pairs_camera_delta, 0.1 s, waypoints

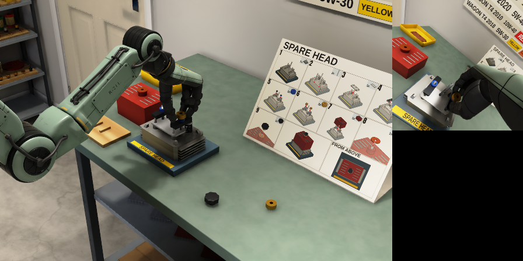R -44 -47 1295, 0 85 52, 70 -38 61, 27, tips 20 34 148, 31 80 150, 8 81 150, -13 50 70. Base. Camera 785, 0 -85 -53

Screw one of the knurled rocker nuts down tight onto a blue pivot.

position x=+2 y=+0 z=+0 rotation rx=+0.2 ry=-21.1 rz=-12.9 grip=+1 thumb thumb_x=-1 thumb_y=-1 thumb_z=+1 index index_x=+0 index_y=-1 index_z=+1 middle middle_x=+0 middle_y=+0 middle_z=+0 ring ring_x=+0 ring_y=-1 ring_z=+10 | base forward=+0 left=+0 turn_left=-0.1
